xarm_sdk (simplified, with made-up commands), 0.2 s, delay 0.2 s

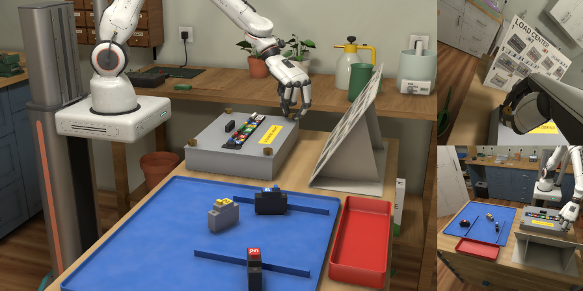R 635 158 96, -1 -1 -100, 92 -38 -1, 18, tips 22 46 177, 34 85 178, 9 86 178, -14 59 80, -31 59 72. Base. Camera 953 -1416 599, -32 88 -36, 94 34 -2
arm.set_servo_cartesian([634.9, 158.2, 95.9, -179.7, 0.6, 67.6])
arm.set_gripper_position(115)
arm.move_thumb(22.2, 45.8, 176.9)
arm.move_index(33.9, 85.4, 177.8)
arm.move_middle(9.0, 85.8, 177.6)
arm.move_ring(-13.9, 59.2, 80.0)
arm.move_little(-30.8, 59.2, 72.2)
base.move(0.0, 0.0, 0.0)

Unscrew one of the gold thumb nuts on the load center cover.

arm.set_servo_cartesian([637.6, 156.8, 95.4, -180.2, 0.2, 29.5])
arm.set_gripper_position(158)
arm.move_thumb(21.4, 41.0, 176.9)
arm.move_index(33.9, 89.0, 177.7)
arm.move_middle(9.0, 90.0, 177.5)
arm.move_ring(-14.0, 58.9, 80.6)
arm.move_little(-30.2, 59.1, 72.5)
base.move(-0.2, 0.1, 0.0)
